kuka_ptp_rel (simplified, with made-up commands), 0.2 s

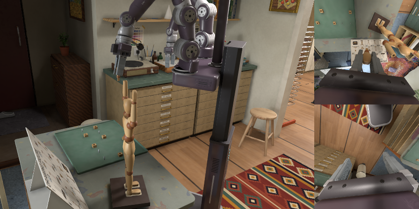R joints 20 3 36 121 0 20 -20, 306 -277 358, 0 0 -100, 0 100 0, 94. L joints 44 8 2 128 -26 31 25, 275 466 485, 2 33 -94, -74 64 20, 25. Torso joints 978. Base. Camera -294 1412 799, 35 -86 -39, -92 -39 4

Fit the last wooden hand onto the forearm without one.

L: PTP_REL {A1 10.91, A2 -1.02, A3 -3.19, A4 -1.94, A5 15.55, A6 3.58, A7 -29.16}
L: GRIP(18.9)
